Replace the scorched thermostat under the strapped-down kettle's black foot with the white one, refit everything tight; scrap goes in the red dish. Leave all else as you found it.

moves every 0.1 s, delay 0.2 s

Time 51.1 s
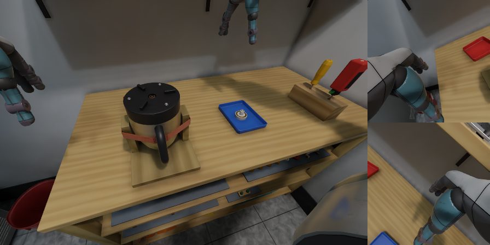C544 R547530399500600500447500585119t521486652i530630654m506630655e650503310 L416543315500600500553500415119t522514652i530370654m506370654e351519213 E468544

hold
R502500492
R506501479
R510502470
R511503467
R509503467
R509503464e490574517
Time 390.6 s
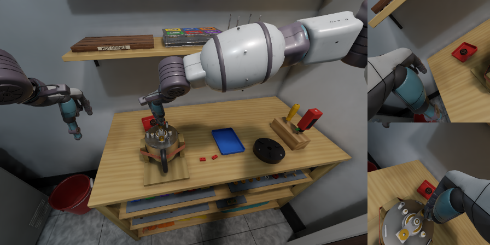C542 R475596363503600499438503579000t519548654i526563655m509554592e601511333 L411583344500600500518500402072t522505653i521380654m508446593e335538235 E490542

R499501501499468501500t502502500
R499500501499469502500t502502499
R500500501499469501500t502503499i500499500e505537505
R500504500499474501500e504547506
R500511500499485501500t502504499i500497499m500500498e501541505
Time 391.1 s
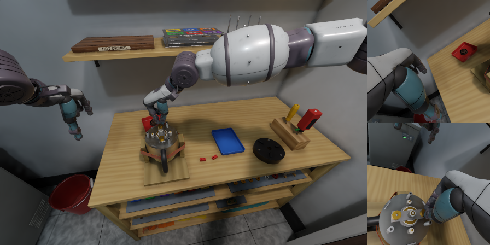C542 R474597363503600500405502530000t519549654i526566655m509554592e606515332 L411583344500600500518500402072t522505653i521380654m508446593e335538235 E490542

R500514501499497500500t502505499i500496499m500500497e501522502
R500514500499506500500m500500496e502508500
R501514500500513500500t502507498i501495498m500500496e501498499
R502515500500521499500t503508498i501495498m500500496
R502514501499528499500t504509498i501494498m500500496e500482498
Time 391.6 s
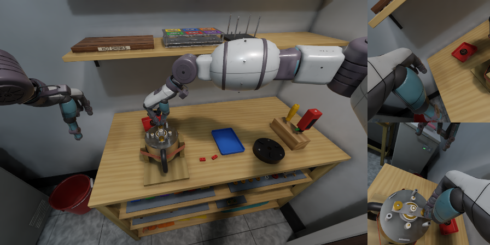C542 R474599364501600500401501510000t519549653i525564655m509554590e607530334 L411583344500600500518500402072t522505653i521380654m508446593e335538235 E490542

R502515500499531499500i501490497m500500496e498483499
R503515500499533499500m500500496e495491501
R502514500500535499500m500500496e492499504
R502514500500537499500m500500497e487504507
R502514499500541499500m500501497e480504510
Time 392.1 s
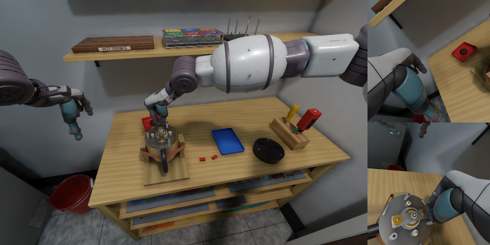C542 R474599364501600499416501554000t517550653i525563655m509554583e607521333 L411583345500600500518500402072t522505653i521380654m508446593e335538236 E490542

R502514499499546499500e468505514
R502514498499550499500m500501498e459502516
R501514498500553499500e450505518
R501514498500554498500e444504517
R501514497499554498500e442511516
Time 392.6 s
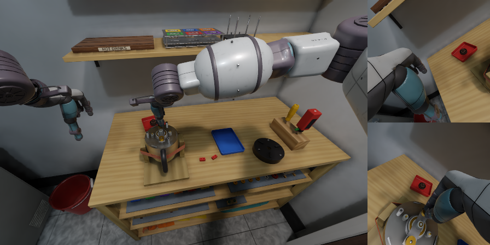C542 R474599364499600498476502597000t517550653i525563655m509555579e595521338 L411584344500600500518500402072t522505653i521380654m508446593e335538236 E490542

R500514497499554498500e441503512
R499514496499554498500e438481506
R499509497499541497500e448463499
R499501497499521497500e470468496
R499496498499503498500 Le499499498
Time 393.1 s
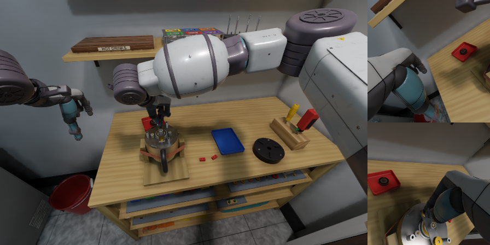C542 R475599364497600499565503576000t517550653i525563655m509555578e569517343 L411583344500600500518500402072t522505653i521380654m508446593e335538235 E490542

R500493499500493499500
R500493499500478500500
R501499499500460500500t504501500i500502501m500499504e534494495
R501500501500448501500m500499508
R501500502500444501500t503503499i500499500m500499510
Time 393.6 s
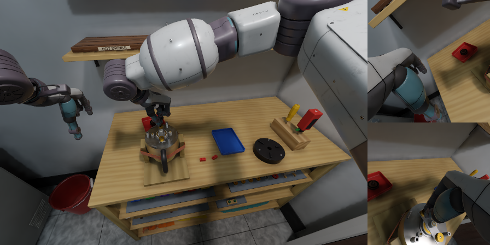C542 R475597363500600498568501573000t518550653i525563655m509555578e564507341 L411583344500600500518500402072t522505653i521380654m508446593e335538235 E490542

R501500502500444501500t503507498i501494498m500500506
R501499501500445502500t503507498i501493498m500501500e558510486
R500499501499449502500t502502500i500499500m500500499
R500499501499454502500t502501500i499502501m500500502e542508487
R500500501499457502500i500501500m500499504
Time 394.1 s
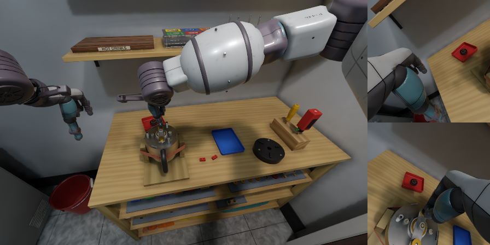C542 R474597363502600498479502598000t519549653i526563655m509554588e590508336 L411583344500600500518500402072t522505653i521380654m508446593e335538235 E490542

R500500501500461502500t502502499m500500504e523504492
R500500501499466502500t502504498i501497499m500500501
R499499501499469502500t502505499i500496499m500500498
R499500501499470502500i500496499m500500497
R499500501500470501500t502504499m500500497
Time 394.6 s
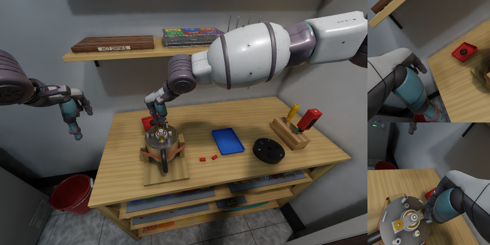C542 R475597363503600499418503558000t519549653i525566655m509554591e604511331 L411583344500600500518500402072t522505653i521380654m508446593e335538235 E490542

R499500501499471501500i501497499m500500497e505536505
R499500501499471501500t502503499m500500499e503550507
R500501500499475501500
R500501500499485500500t502503499m500500499
hold
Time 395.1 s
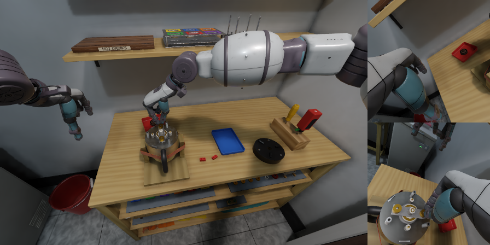C542 R474597364502600501400502508000t519550653i525565655m509554586e607525333 L411583344500600500518500402072t522505653i521380654m508446593e335538235 E490542

hold
R500500499
hold
hold
R501497500
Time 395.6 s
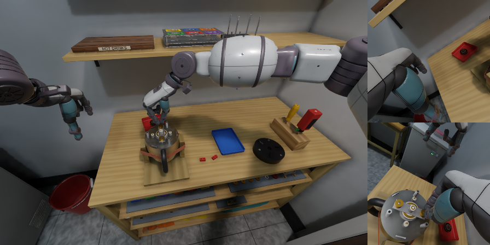C542 R474597363502600500400502495000t520550653i526565655m509554585e606530334 L411583344500600500518500402072t522505653i521380654m508446593e335538235 E490542

R500492500
R500492500t501503499i500498499
hold
hold
Rt502502499i501498500
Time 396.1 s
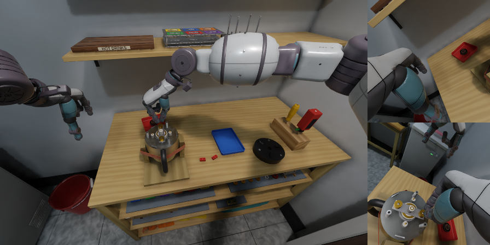C542 R474594363502600500400502495000t520550653i526565655m509554585e606529334 L411583344500600500518500402072t522505653i521380654m508446593e335538235 E490542

Ri501497499
Rt501497500i500505501
Rt501484503i498518503m500500502
Rt498461504i496543503m500500504
Rt501451502i497556497m500500506
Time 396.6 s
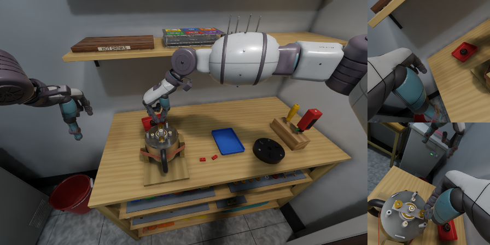C542 R474594363502600500400502495000t520548653i526568656m509554585e606529334 L411583344500600500518500402072t522505653i521380654m508446593e335538235 E490542

Rt501455497i498541495m500500506
Rt502469494i500525494
Rt501484496i500510497
hold
hold
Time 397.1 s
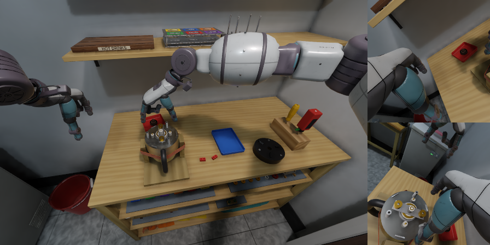C542 R474594363502600500400502495081t521489653i522627653m509554593e606529334 L411583344500600500518500402072t522505653i521380654m508446593e335538235 E490542

R500498500500503501500t500508501i499490502
R500497501500506502500t500512502i499486502
R501500501500510503500t500514501i500484501
R502504501500512503500t500512500i500488500
R502506501500511503500t500511500i500489500
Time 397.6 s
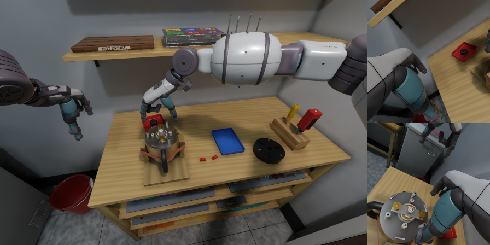C542 R474594364500600500400500501072t522495653i521619654m509554593e607528333 L411583344500600500518500402072t522505653i521380654m508446593e335538235 E490542

R501504501501509502500t500511500i500490497
R500503500t500510497i501489491
R500501500500502501500t501511490i502490486
Rt502511484i503491484
R500500500t502509483i502491489
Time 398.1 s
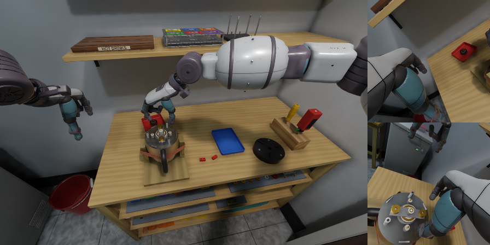C542 R474596364497600501401497516044t522513652i522599648m509554593e610527332 L411583344500600500518500402072t522505653i521380654m508446593e335538235 E490542

Rt501507489i501491495
Rt500507495i501490499
Rt500509498i501495500
Rt500509499i501495500
Ri500496500
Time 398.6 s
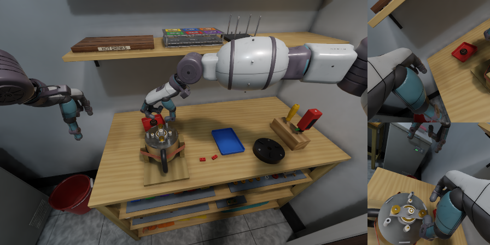C542 R474596364496600500401496516022t524527634i525584635m509554593e611528332 L411583344500600500518500402072t522505653i521380654m508446593e335538235 E490542

Rt500501500
Rt500500501i500498500
Rt500501500
hold
Rt501503499i501496499m500500498
Rt500501500i500500501m500501500
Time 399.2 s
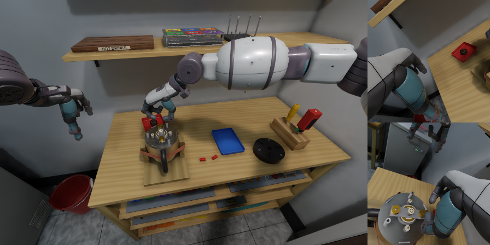C542 R474596364496600500401496516012t524534633i526580635m509554593e611528331 L411583344500600500518500402072t522505653i521380654m508446593e335538235 E490542

Rt500502500i500498500
Ri500502500m500500501
Rt500501500i500501500
hold
R500502500
R500508500
R500515500500499499500
R500518500e497504502
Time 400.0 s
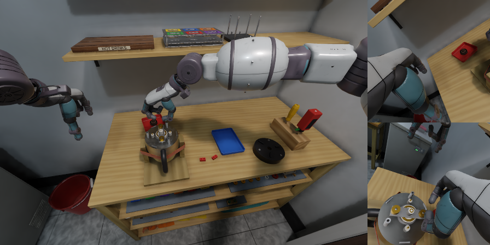C542 R474596364496600500401496516010t524537633i526579635m509554593e611528332 L411583344500600500518500402072t522505653i521380654m508446593e335538235 E490542

R500516500
R500513500
R500511500
R500506500
R500502500
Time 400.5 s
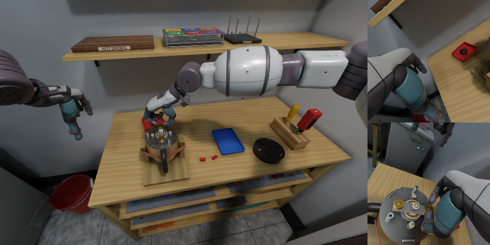C542 R474604364497600500401497515010t524537633i526579635m509554593e610531332 L411583344500600500518500402072t522505653i521380654m508446593e335538235 E490542

hold
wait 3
R500499500
hold
hold
hold
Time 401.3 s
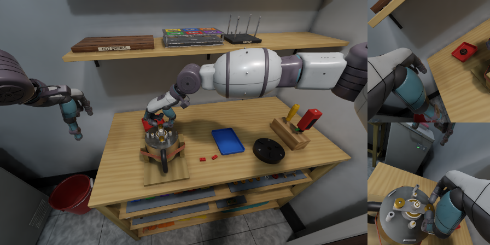C542 R474605364497600500401497515010t524537633i526579635m509554593e609532332 L411583344500600500518500402072t522505653i521380654m508446593e335538235 E490542

Rt500501500i500498500
R500500500501501500500t500504500i500495500
R500500499501507500500
R500500499500513500500t500501500i501495500
R500500499500518500500t500502499i500497498
R500501499500521500500t501511495i502489494m500500497e500490499
R500500499500522500500t503520490i504482489m500499496
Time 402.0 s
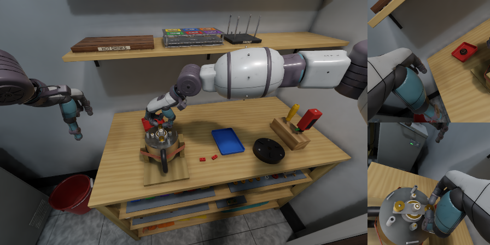C542 R474605364497600501404497528006t524539633i527575636m509554593e610530332 L411583344500600500518500402072t522505653i521380654m508446593e335538235 E490542

R500500499500522500500t504522489i504480488
R500500499501522500500t505523488i503478487m500500496
R500500498501521500500m500500496
R500500499500520500500t505523488m500500496e493502504
R500501500500517500500m500500496
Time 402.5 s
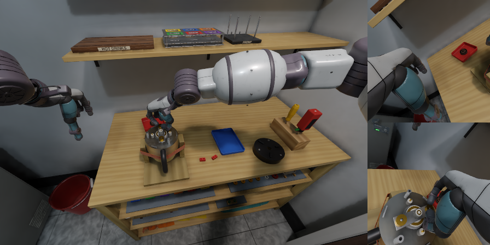C542 R474605364497600502422496562003t523540633i528574636m509554588e609529332 L411583344500600500518500402072t522505653i521380654m508446593e335538235 E490542

R501501500500510499500
R501501500500504499500m500500496
hold
Rm500501497
Rt505518491i503483490
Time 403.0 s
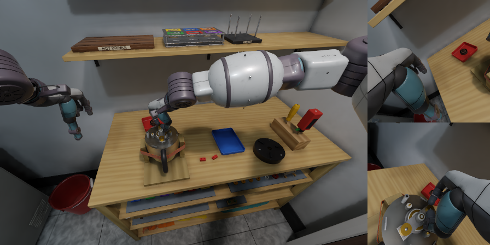C542 R475605363498600503436497577003t521541633i527574636m509554582e607529334 L411583344500600500518500402072t522505653i521380654m508446593e335538235 E490542

R501500501500496500500t502506497i501494497m500500501
R501500501500492500500t500499500i501500500
R501500501500491500500i500501500
R501500501500489500500t499499500
R500501501500484500500t499499500i499501500
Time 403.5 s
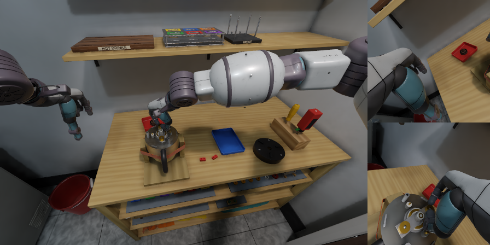C542 R475605364498600503430496572004t522540633i527574636m509554581e608529333 L411583344500600500518500402072t522505653i521380654m508446593e335538235 E490542

R500501501500477500500t500496500i500503500e506492496
R500500500500474500500t500495500i500505500
R499499501500473500500t500495500
R499501500499474500500t501499500m500500504
R498499501499475501500t502502500i500500499m500500507
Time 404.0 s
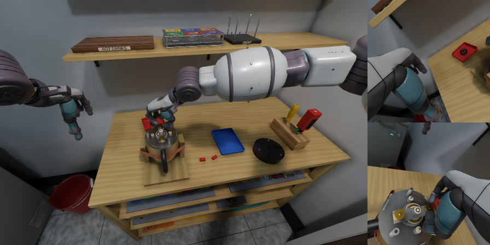C542 R475605364498600502410497543011t522535633i526579636m509554582e610527332 L411583345500600500518500402072t522505653i521380654m508446593e335538235 E490542

R498499501499484501500m500500508
Rm500500506
Rm500500504
R500500499500500500500
Ri500499500m500501502
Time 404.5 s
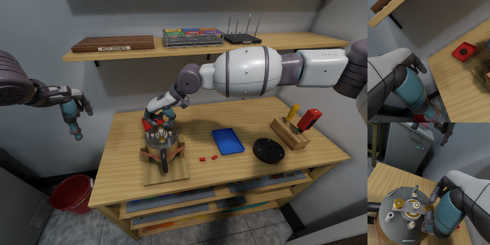C542 R474605364497600501401497516010t524536633i526580635m509554590e609530332 L411584344500600500518500402072t522505653i521380654m508446593e335538235 E490542

R501501500t501503500i500495500
R501502500500501500500t500504500
R500501500500507500500i500495500e501491499
R500500499500513500500t500498500i500495500
R500500499500518500500t501502499i501497499m500500499
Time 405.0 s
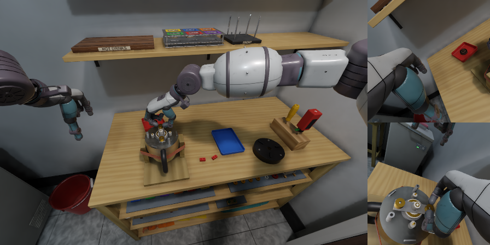C542 R474605364497600501402496517006t524539633i526576635m509555593e609530332 L411584344500600500518500402072t522505653i521380654m508446593e335538235 E490542

R500500499500521500500t502512495i502489494m500500497
R501500499500522500500t503521490i504482489m500499496
R501500499500522500500t504523489i504480488m500500496
R501501500501522500500t505524488i504478487m500500496
R501500500501522499500i505478487m500500496e492502504
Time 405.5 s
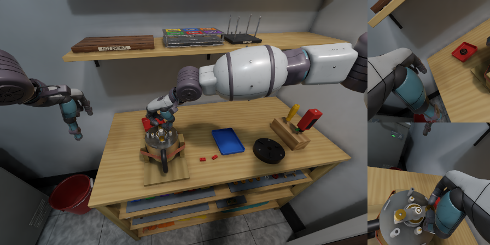C542 R474605363497600501413497549005t522539633i527574635m509554590e610525332 L411583344500600500518500402072t522505653i521380654m508446593e335538235 E490542

R501500500500520500500m500500496
R501501500500517500500t508523488m500500496
R501501501500511500500
Rt509523487m500500496
hold
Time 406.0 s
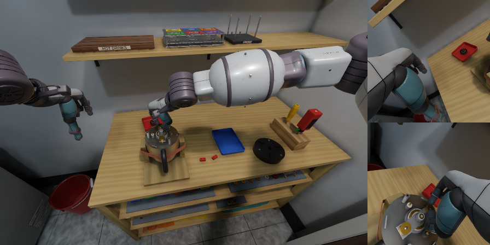C542 R475605363497600503435496576004t519540633i527574636m509555583e607527333 L411583344500600500518500402072t522505653i521380654m508446593e335538235 E490542

hold
R501501501500496499500t507518491i504483490m500501499
R502500501500492499500t502506497i501494497m500500501e503496498
R501501500500490500500t499500500i499500500
R499501499500489500500t497499500i496501500
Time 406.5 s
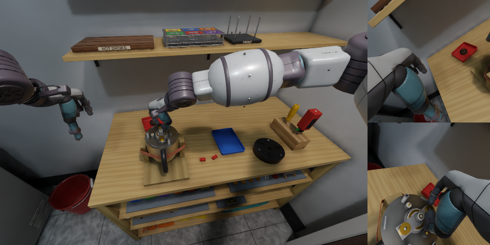C542 R475605364498600503433497574004t522540633i531574636m509555580e606527334 L411583344500600500518500402072t522505653i521380654m508446593e335538235 E490542

R500501501500484500500t498498500e504494497
R501501501499477500500i499501500
R501500501499473501500t499497500i498503500
R500500501500473501500t500496500i499505500
R499500501500473501500t500498500i499504499
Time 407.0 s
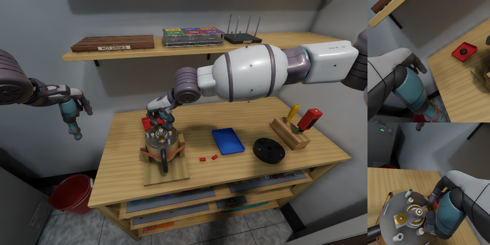C542 R475605363498600502414498552007t520538633i527576636m509555581e608524332 L411583344500600500518500402072t522505653i521380654m508446593e335538235 E490542

R498499501500475501500m500500501
R498499501499484501500t502501500m500499506e497506502
Rt503501500m500500508
Rt503501500i500499500m500500508
R500500500500500500500t503501500m500501506
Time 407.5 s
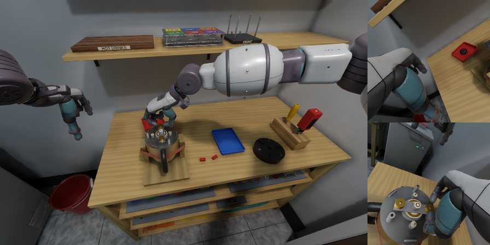C542 R474605364497600501401497516011t521536633i526580635m509554585e609526332 L411583344500600500518500402072t522505653i521380654m508446593e335538235 E490542

hold
Ri500499500m500500502
R500501500t500504500i500496500
Rt500504500i500495500
R500501500
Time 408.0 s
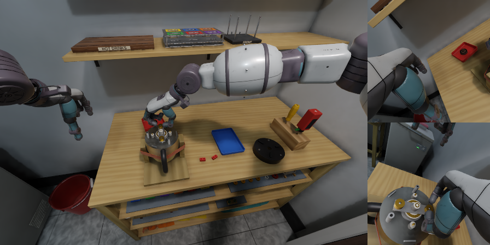C542 R474605364497600501401497516010t524537633i526579635m509554592e608526332 L411583344500600500518500402072t522505653i521380654m508446593e335538235 E490542

Rt500498500i500495500
Ri500495500
Rt501507497i501493497m500500499
Rt502517493i503487492m500500496
R501501500500501500500t503524488i504481487
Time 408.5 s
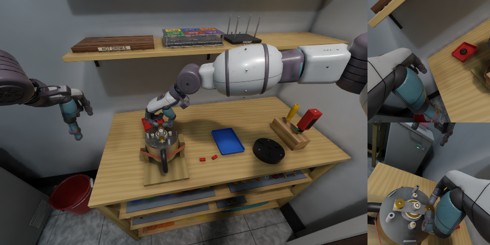C542 R474605364496600501401496516006t524537633i527573636m509554592e608526332 L411583344500600500518500402072t522505653i521380654m508446593e335538235 E490542

R501500500500506500500m500500496
R501501499500513500500t503525488i504478487m500500496
R500501499500518500500m500500496
R501501499500521500500m500500496
R501501500500522500500t506524487m500500496
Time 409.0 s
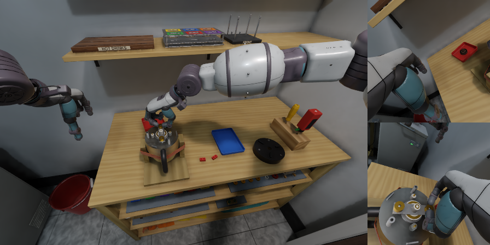C542 R474605364497600501404496528004t522540633i527573636m509554586e609524332 L411583344500600500518500402072t522505653i521380654m508446593e335538235 E490542

R501501500500522500500e497498501
R501501500500522499500i505477485m500500496
R501501499500522499500
R501501499500521500500
R501501499501518500500m500501499
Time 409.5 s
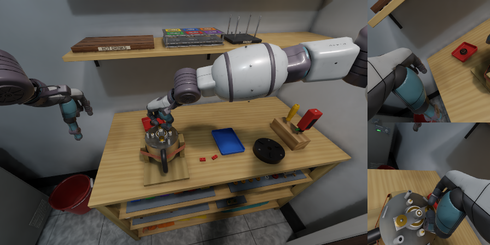C542 R475605364497600502421497562004t521540633i527573636m509554581e608522332 L411583344500600500518500402072t522505653i521380654m508446593e335538235 E490542

R500501499500511500500
hold
R500501499500501499500
hold
hold
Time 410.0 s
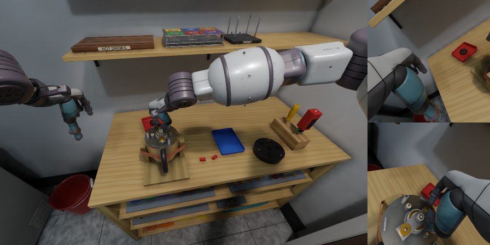C542 R475605364497600503435496576004t521540633i527574636m509555579e606524333 L411583344500600500518500402072t522505653i521380654m508446593e335538235 E490542

R501501500500497500500t506519491i503482490e501497499
R501501500499493500500t502506497i501494497
R501501500499491500500t500499500i500501500
R501501500500489500500
R500501500500484500500t499498500i500501500
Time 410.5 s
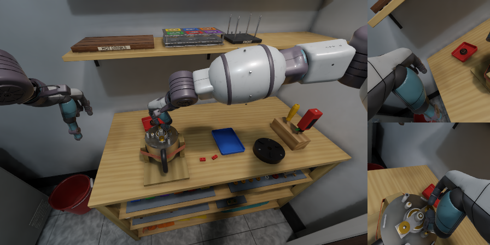C542 R475604364498600503430497572004t522540633i527574636m509555579e606523333 L411583344500600500518500402072t522505653i521380654m508446593e335538235 E490542

R500501501500478500500i500501500e502492497
R499501501500474500500t500496500i500503500
R499500501500473500500t500495500i499506499m500499504
R499500500499473500500t502496500m500499508
R499498501499475501500t502499500i499502499m500498509
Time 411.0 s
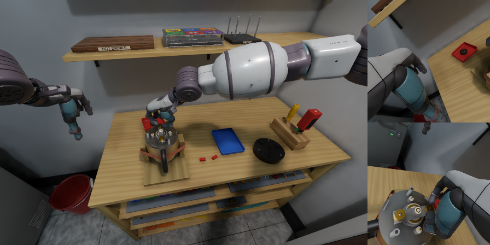C542 R474605364498600502410497543009t521537633i527577636m509555579e608520332 L411583344500600500518500402072t522505653i521380654m508446593e335538235 E490542

R499499501499484501500t502502500m500500508
Rm500500506
Ri500499500
hold
Ri500498500m500501501
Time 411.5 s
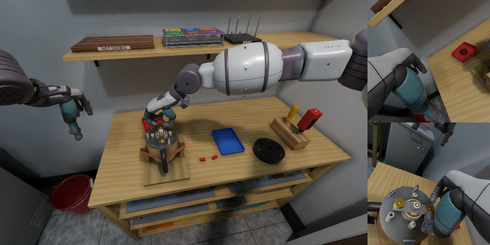C542 R474605364497600501401497515011t524536633i526580635m509554591e608524332 L411583344500600500518500402072t522505653i521380654m508446593e335538235 E490542

Rt501504500i501495500
hold
R500501500i500495500
Rt500498500i500495500
Rt500498500i500499500
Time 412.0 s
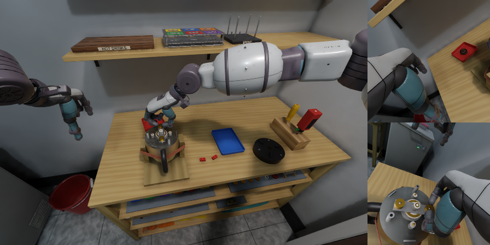C542 R474605364497600500401497516006t524538633i527576635m509555592e608524332 L411583344500600500518500402072t522505653i521380654m508446593e335538235 E490542

Rt501507496i502493496m500500498
Rt502518492i503486491m500499496
R501500500500501500500t502519491i503485491
R501500499500507500500t502518493i503484492m500500496
R500500500501513500500t502519491i503482490m500500496e499484498
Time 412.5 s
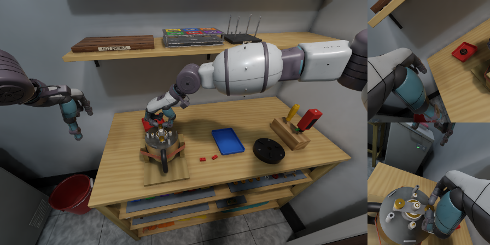C542 R474605364497600500401497516005t524539632i527574635m509554590e608524332 L411583344500600500518500402072t522505653i521380654m508446593e335538235 E490542

R500500499501518500500t503521490i503480488m500500496
R500501497500521500500t502523488i500478486m500500496
R500501497500522499500t504523488m500500496
R501501500500522499500t507521490i500480488m500500496
R501501502500522500500t510523488i502478486m500500496e496501502
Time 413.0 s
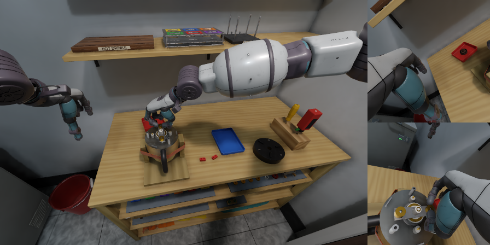C542 R474605363497600502409496542004t519540633i530573636m509554584e608518332 L411583344500600500518500402072t522505653i521380654m508446593e335538235 E490542

R501501502500522500500t511523488m500501497
R501501502501520500500
R502501502501518500500m500501499
R502501502500511500500
hold
